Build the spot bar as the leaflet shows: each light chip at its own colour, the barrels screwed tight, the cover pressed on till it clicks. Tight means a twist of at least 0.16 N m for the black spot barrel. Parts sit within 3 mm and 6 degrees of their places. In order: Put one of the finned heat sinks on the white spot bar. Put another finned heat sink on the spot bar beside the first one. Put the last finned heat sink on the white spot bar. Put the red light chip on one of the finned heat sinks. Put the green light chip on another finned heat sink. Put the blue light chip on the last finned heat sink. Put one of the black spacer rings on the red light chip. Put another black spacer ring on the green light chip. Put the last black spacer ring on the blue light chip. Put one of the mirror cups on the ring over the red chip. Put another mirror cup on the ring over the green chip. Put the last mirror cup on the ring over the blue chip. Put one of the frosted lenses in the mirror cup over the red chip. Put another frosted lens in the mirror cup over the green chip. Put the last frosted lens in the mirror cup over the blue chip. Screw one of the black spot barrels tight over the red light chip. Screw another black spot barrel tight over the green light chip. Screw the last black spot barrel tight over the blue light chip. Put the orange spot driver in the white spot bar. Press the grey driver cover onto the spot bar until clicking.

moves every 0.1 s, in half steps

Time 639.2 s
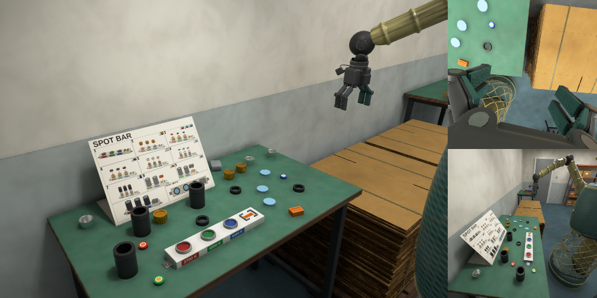C525 R620598552500600499589501547112e717491502

hold
B500500502
B500500508
R498500499 B500500516
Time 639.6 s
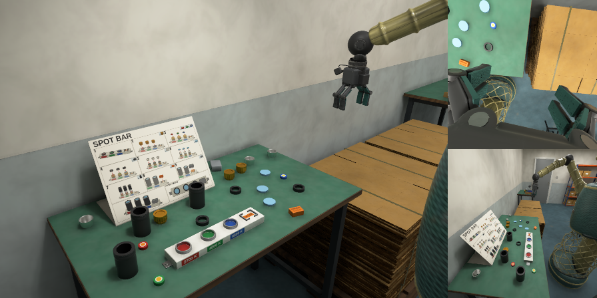C525 R618598551499600499588501548112e716491503

B500500523
R496500499 B500500531
B500500538
B500500544
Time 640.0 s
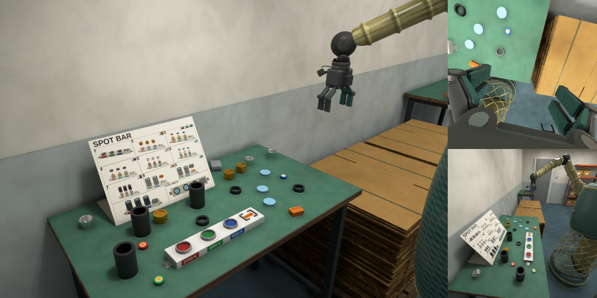C525 R600598547500600499582501557112e704491508

B500500551
B500500558
R497500498 B500500563
B500500567
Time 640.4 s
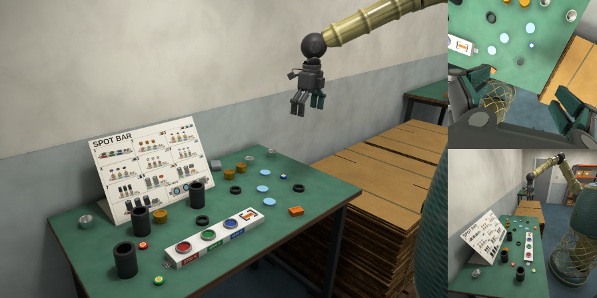C525 R570599535500600499571501571112e681491515

B500500572
R498498499 B500500575
B500500578
B500500580
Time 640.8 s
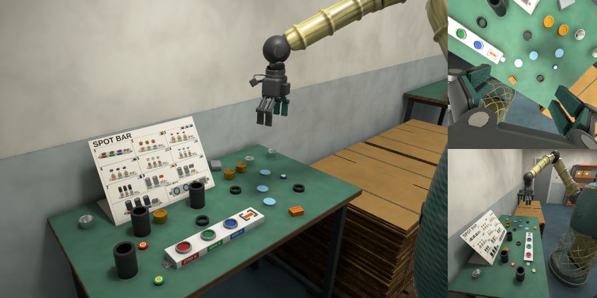C525 R540598515500600499555501584112e648491518

B500500582
R499500497 B500500581
B500500581
B500500581
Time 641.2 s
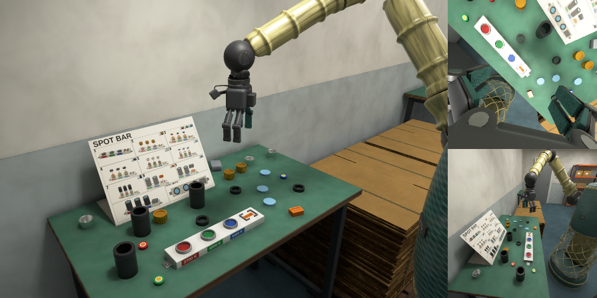C525 R509599482500600499532501595112e613491512

B500500580
B500500576
B500500573
B500500570
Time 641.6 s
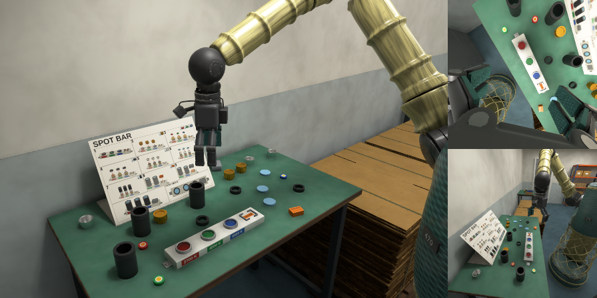C525 R487598441501600499506501600112e583491499

B500500566
B500500560
R502498501 B500500554
B500500548
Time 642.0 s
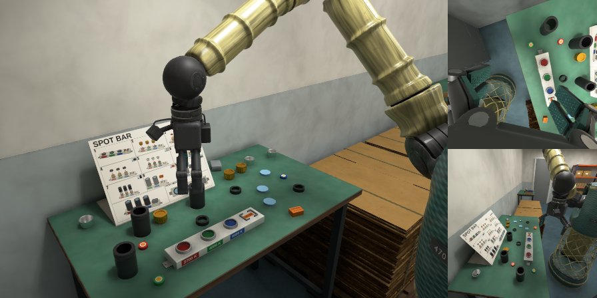C525 R478598410501600500488501599112e561491484

B500500542
R502500501 B500500535
B500500528
B500500521
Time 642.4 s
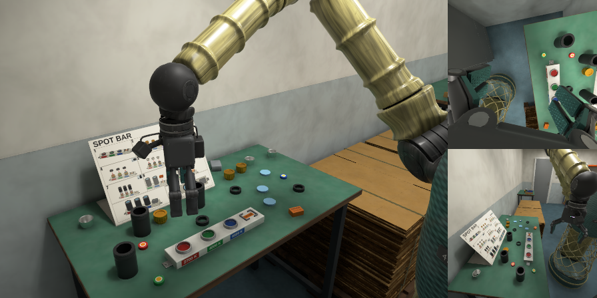C525 R476598392501600500478501598112e550491474

B500500513
R501500503 B501500505
B508500500
B521500499
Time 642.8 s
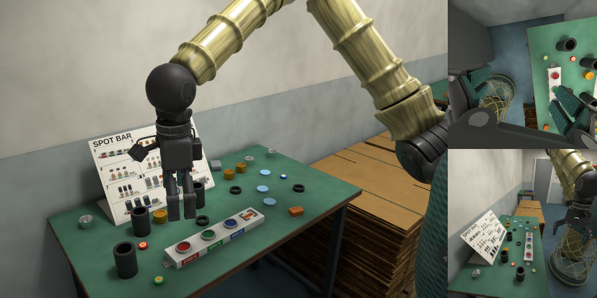C525 R474598390500600499477501597112e547491471

B535500499
B547500499
B553500499
B555500499
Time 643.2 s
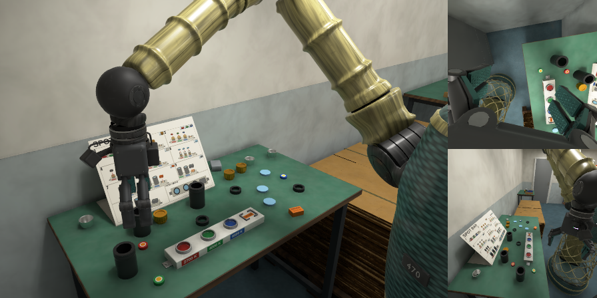C525 R456599386501600499477501597112e528491467

B552500499
B545500500
B534500500
B520500500
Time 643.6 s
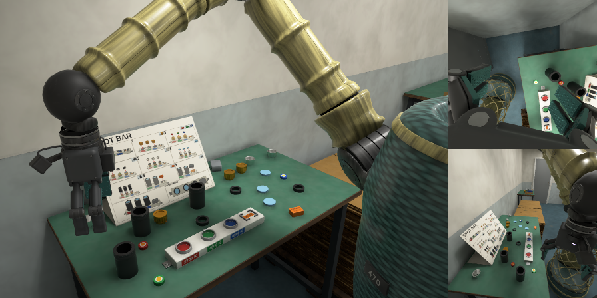C525 R435599381501600500477501597112e509491463

B507500498
B502500491
B502500480
B503500468
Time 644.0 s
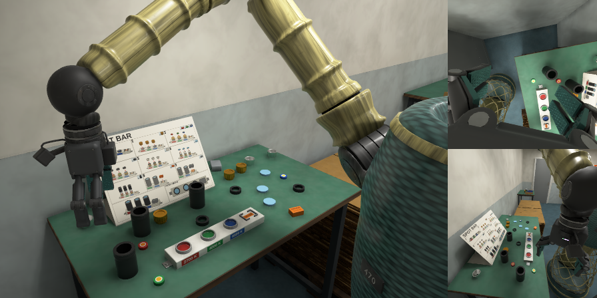C525 R435598388501600500481500598112e510491465

R498502503 B503500457
R502498504 B504500448
B505500439
R502500501 B506500433
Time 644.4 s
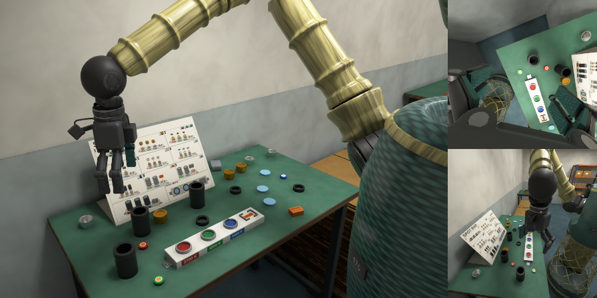C525 R439598418501600499498501600112e525491480

B506499428
B507499425
B507499423
B507499423
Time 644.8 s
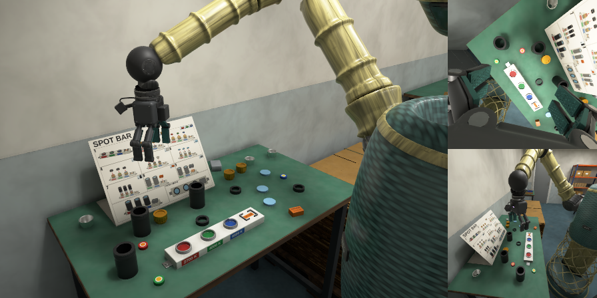C525 R452599457500600499521501598112e549491497

B507499426
B507499430
B506500437
B505500443
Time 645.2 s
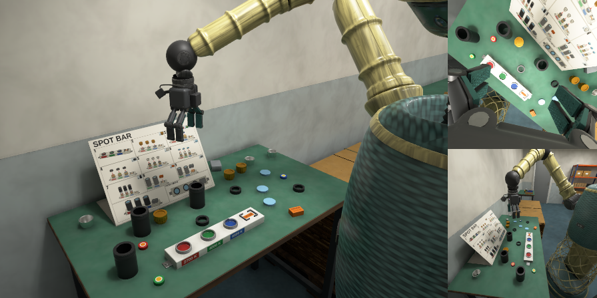C525 R471599487500600499541501591112e575491507

R499498497 B504500452
B503500462
R497500498 B503500472
B502500483
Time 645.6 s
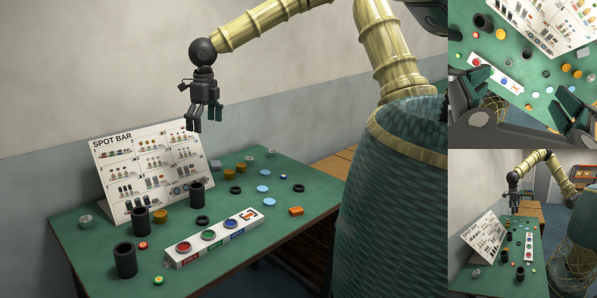C525 R483598501500600499550501587112e591491510

R495500497
hold
hold
hold
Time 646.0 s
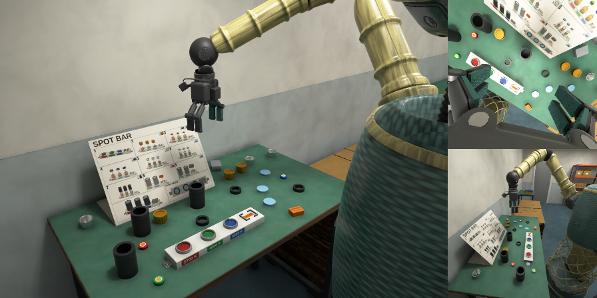C525 R483598502500600499551501586112e592491510

hold
R507510514500496500460
R514522529500490500460
R525536553500484500460
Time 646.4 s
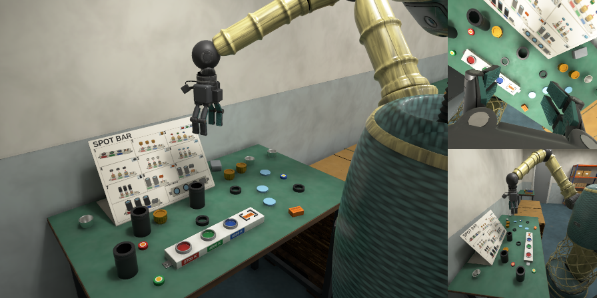C525 R485602506500600499546501589075e593492512

R533548573500478500476e529540550
R537556578500476500500e535548556
R539558579500474500500e535550552
R538558580501474498500e535550549
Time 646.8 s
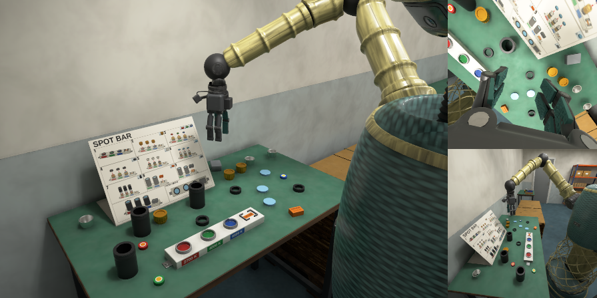C525 R493613521500600499531501595065e600502523

R538556580503474499500e534550547
R540558581502476501500e534550542
R540558581500476500500e536550540
R539558579501474498500e532552538
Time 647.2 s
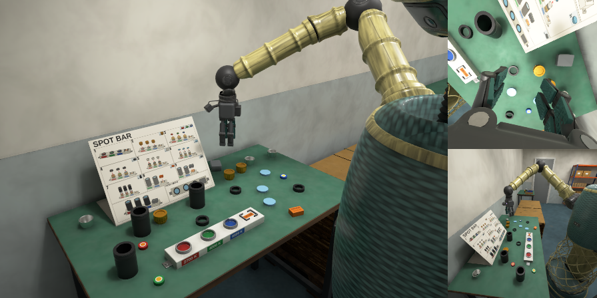C525 R502627542500600499509501600065e608514533

R538558580503474499500e531552537
R536560579503474499500e530552534
R538562576502474501500
R537566575500474500500
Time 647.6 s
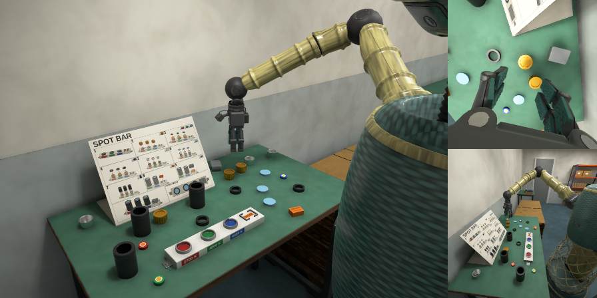C525 R511641559500600499489501599065e615526541

R535568571501476498500
R528568559503478499500e512548522
R522564546502480501500e508546520
R514552529502484501500e500532514
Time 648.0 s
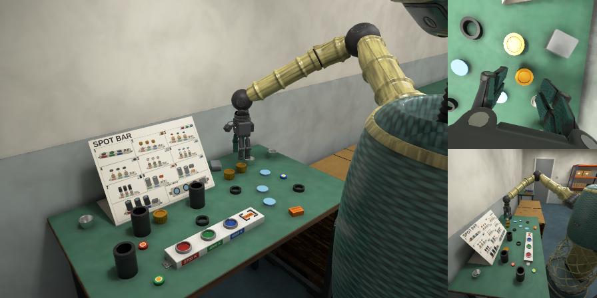C525 R516654571500600499474501597065e617537546

R507534512502490501500e494518508
R500516500e498508503
Re499504502
hold
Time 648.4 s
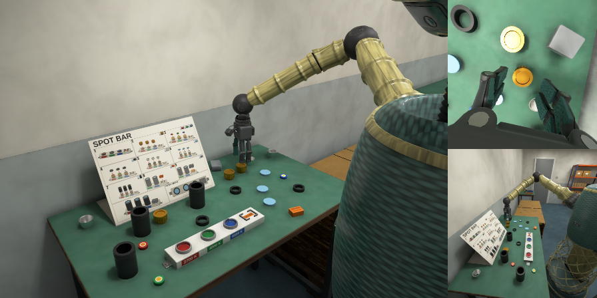C525 R517659572500600500470500595065e617540548

hold
R498516499501498498500
R497530498
R497540498
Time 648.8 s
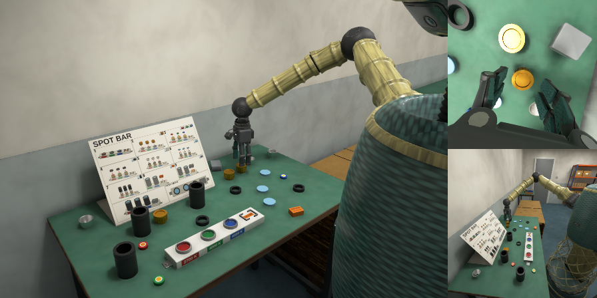C525 R517664572501600500469500595065e615541548

R497542498
R498534499
R498522499e495512504
Re502510504
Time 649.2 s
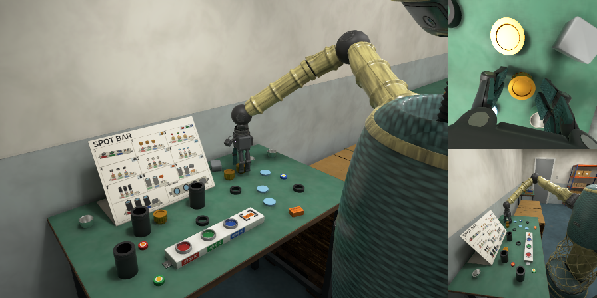C525 R516671573501600500469500595065e611543549

R501502498
hold
R499500497500500500472
hold
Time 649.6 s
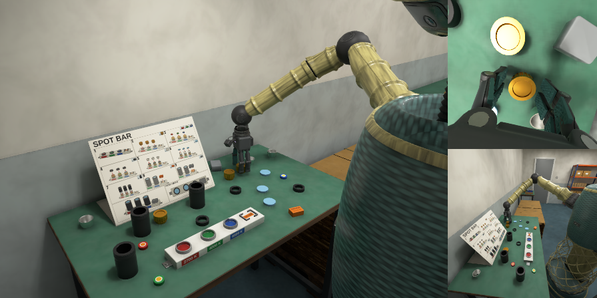C525 R516671572500600500469500595065e611544549

hold
hold
hold
R500498500
R500496500
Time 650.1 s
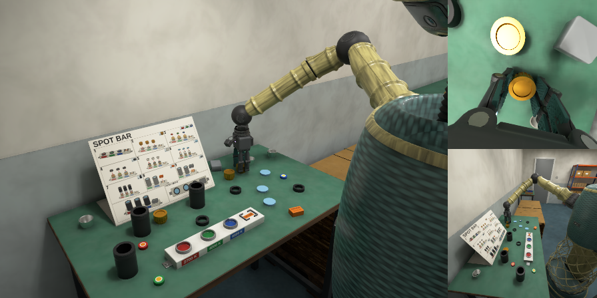C525 R516671572500600500469500595044e612544549

R501480498500500500504
R501460496500502500500
R503436492500504500500
R506424487500506500500e535470487
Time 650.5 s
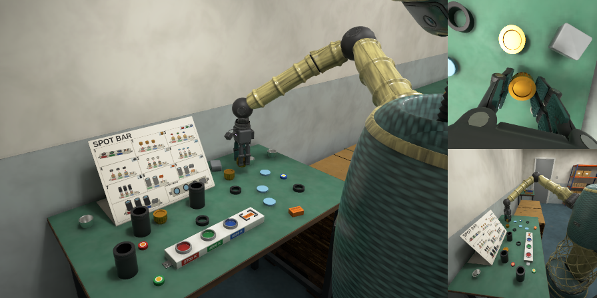C525 R517663572500600500470500596044e615540548

R510438473500506500500e532474488
R507460457501504498500e519476489
R489476433501506498500e496472488
R474482413500508500500e476468486
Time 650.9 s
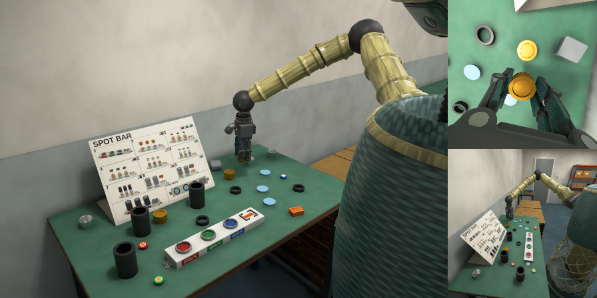C525 R517653562500600501475499597044e619534545

R464486402500508500500e461464483
R463488401498508499500e453466483
R460492401497508501500e447468482
R457492402499508502500e445466478
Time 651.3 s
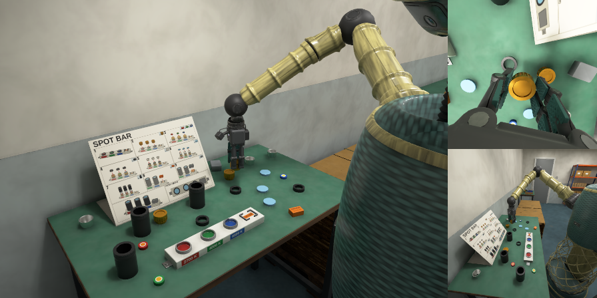C525 R508651539501600501482500598044e609526541

R456492399499506502500e437468475
R456492399499506502500e434470473
R457492402500508500500e433472470
R457492402498508499500e430474468
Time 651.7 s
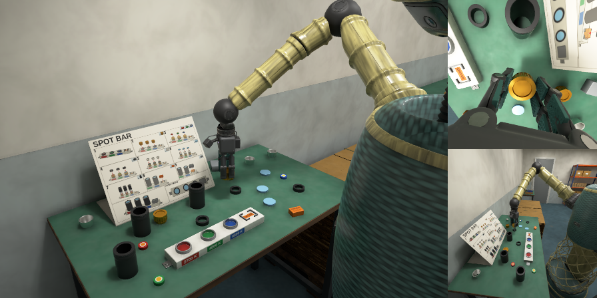C525 R499649517501600501487499599044e594519535

R457492402497508501500e429474465
R455492401499508502500e430474461
R458494400499508502500e429478458
R457492402499508502500e431480456
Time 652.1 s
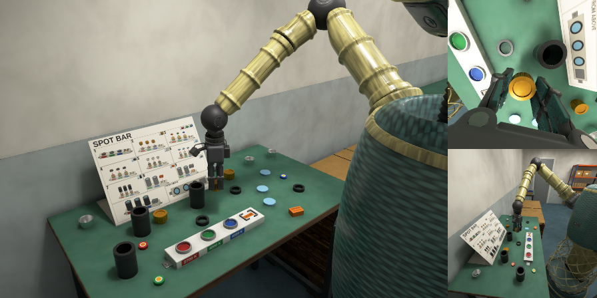C525 R491648498501600501493499600044e577513526

R457492402499508502500e428480452
R457492402499508502500e429482448
R457492402497508501500e431484445
R459494403498506499500e433488446
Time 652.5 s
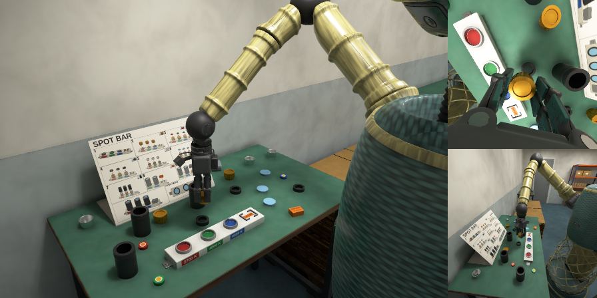C525 R480646474501600500500500600044e561508514

R459496403500506500500e432490443
R457498402499508502500e434492440
R457502402499508502500e434496437
R459508406499508502500e434500437
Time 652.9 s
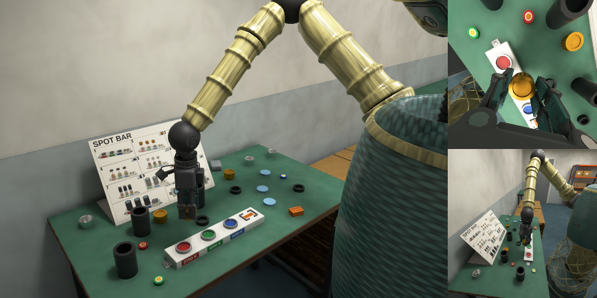C525 R471647452501600501506499600044e545506500

R466520417499506502500e438506442
R472528434499506502500e445514449
R482530459
R492524480
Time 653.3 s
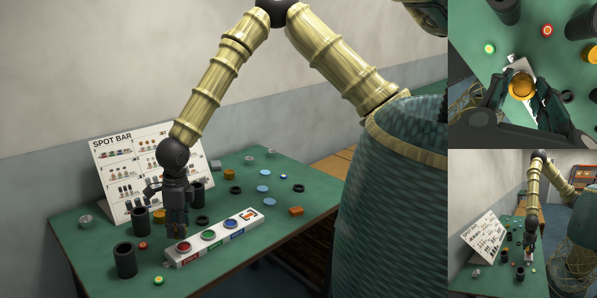C525 R465652440500600501509499600044e533508489

R497514493500502500500
R500506500
hold
hold
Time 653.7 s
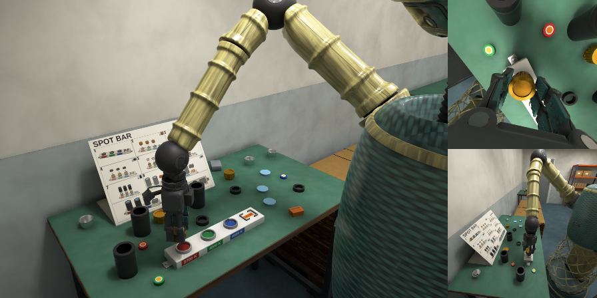C525 R465654439500600501510499599044e531509487

hold
hold
hold
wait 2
R506502502
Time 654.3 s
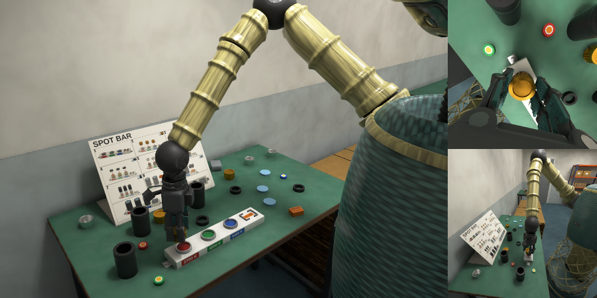C525 R465654439500600501510499599044e531509487

R514508504
R516514506
R512516503499500502500
R506518502
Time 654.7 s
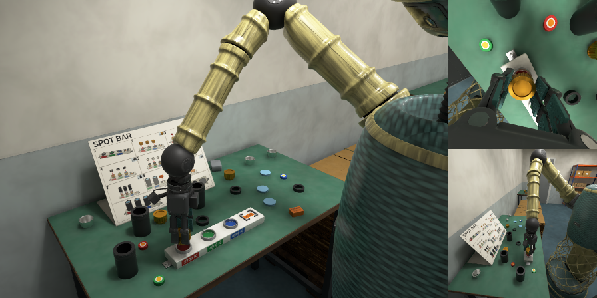C525 R468657440500600500510500599044e531509487

R503518499
R500516500
R500514500
R501514498
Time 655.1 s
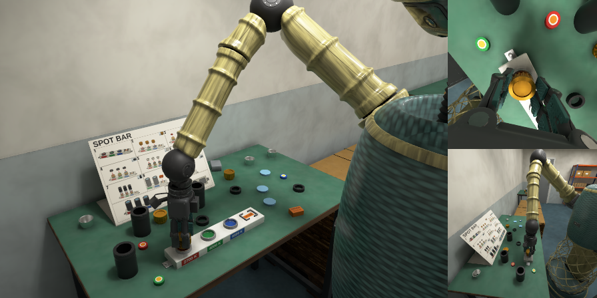C525 R468661441500600500510500599044e529511487

R501514498
R498514499e492512504
R498512499e492512504
R500506500e494506501
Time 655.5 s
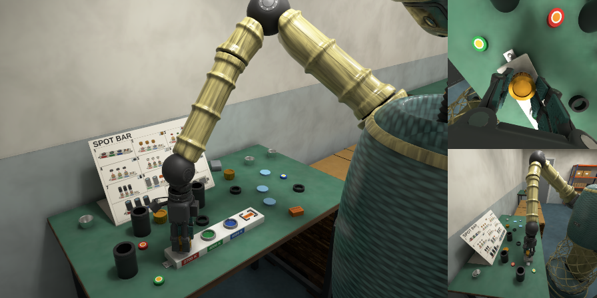C525 R468664440500600500510500599044e527513487

Re498502499
hold
hold
R500502500500500500514
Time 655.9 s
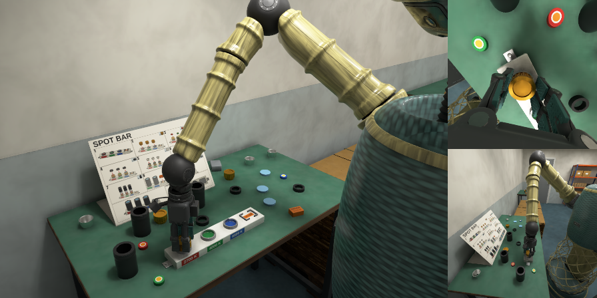C525 R468664440500600500510500599044e527513487

hold
hold
hold
R501496498
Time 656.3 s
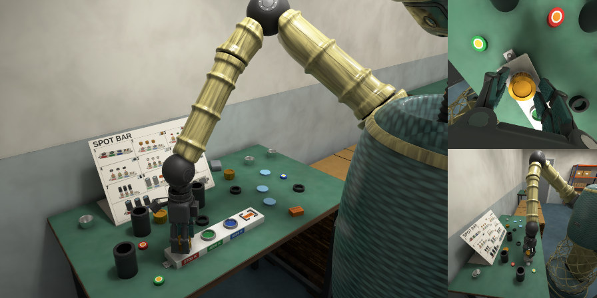C525 R468664441500600500510500599058e527513487

R501480498
R499460502500498500508
R493446514500490500500
R482442531500480500500
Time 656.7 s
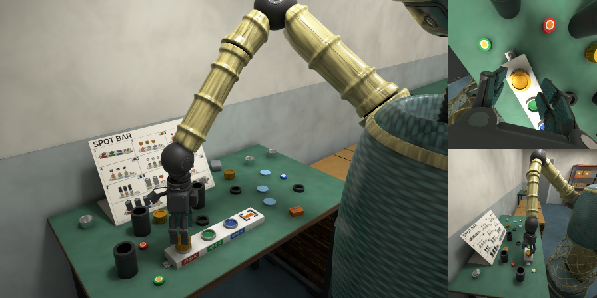C525 R467655443500600500505500600066e532510489

R467454557499474497500e536518565
R452470579499470497500e530536575
R446486592500468500500e520546571
R443496594500466500500e514550562
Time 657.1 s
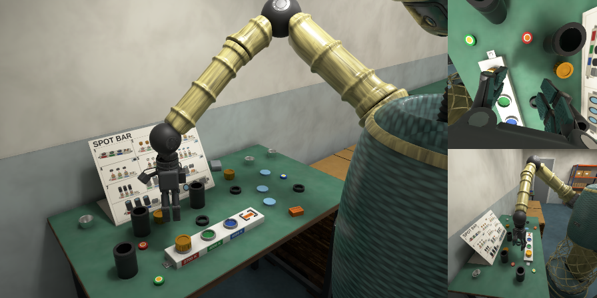C525 R457649460500600499481501598066e539516504

R444506592500466500500e505556554
R446516592502468501500e501558546
R451530581502470501500
R462538564502472501500
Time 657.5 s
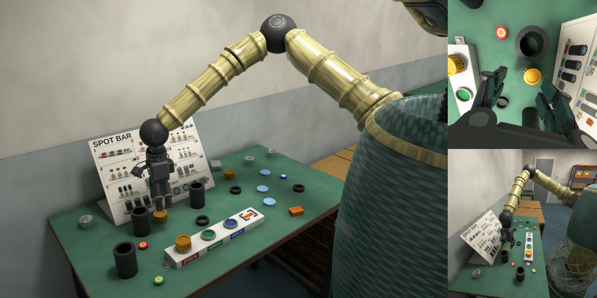C525 R447652477501600499460501592066e539529514

R476540539502480501500
R489534517502488501500
R496520502502492501500
hold
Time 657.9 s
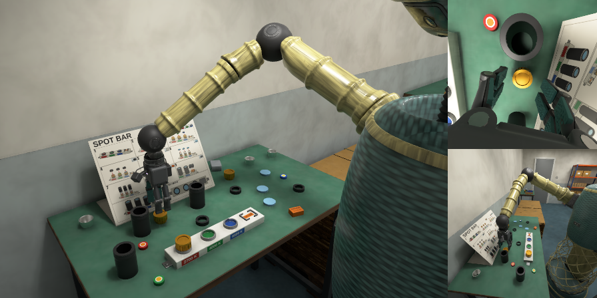C525 R443659483501600500450501586066e537535516

hold
hold
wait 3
R499500497
hold
